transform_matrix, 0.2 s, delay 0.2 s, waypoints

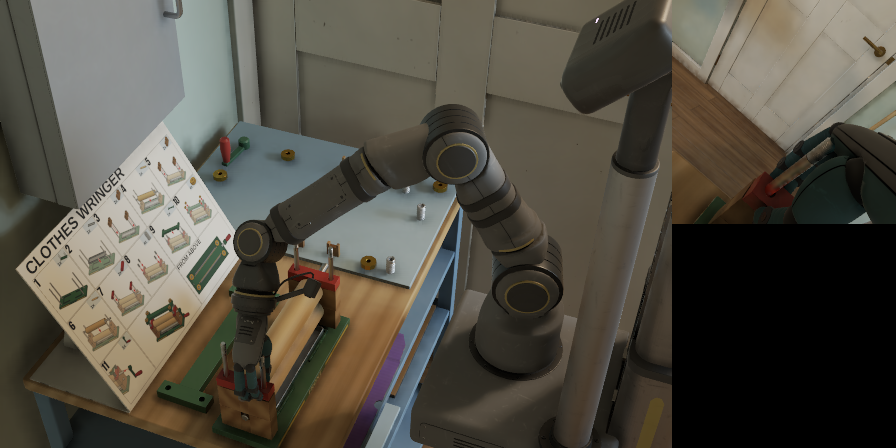R 384 268 122, -14 3 -99, -1 100 3, 20, tips 13 21 104, 18 54 105, 4 54 106. Base. Camera -86 1102 1249, 29 -70 -65, -93 -38 -1
matrix: -0.991 -0.009 -0.136 0.384 -0.013 1.000 0.026 0.268 0.135 0.028 -0.990 0.122; gripper: 0.020; thumb: 0.013 0.021 0.104; index: 0.018 0.054 0.105; middle: 0.004 0.054 0.106
base: 0.000 0.000 0.000

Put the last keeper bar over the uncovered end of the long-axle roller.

matrix: -0.991 -0.009 -0.134 0.375 -0.013 1.000 0.027 0.264 0.134 0.029 -0.991 0.182; gripper: 0.032; thumb: 0.013 0.016 0.104; index: 0.018 0.060 0.105; middle: 0.004 0.061 0.106
base: 0.000 0.001 0.000
